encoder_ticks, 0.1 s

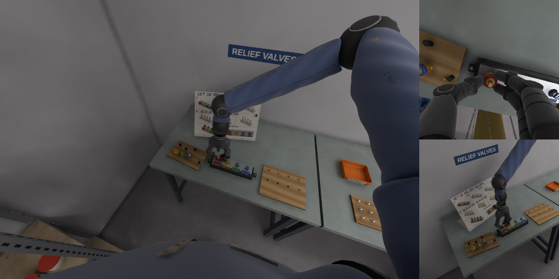R joints 98 14 -125 110 -56 -4 -85, 628 17 77, 0 1 -100, -4 -100 -1, 19, tips 0 -22 177, 15 20 178, -15 20 178. Torso joints 862. Base. Camera 135 6 823, 63 8 -77, 12 -99 0
3164,2205,629,3302,1407,2005,1086,19,0,-22,177,15,20,178,-15,20,178,862,0,0,2048

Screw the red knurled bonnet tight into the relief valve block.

3139,2220,660,3299,1374,1991,1359,4,0,-11,173,15,13,176,-15,13,176,865,0,0,2048
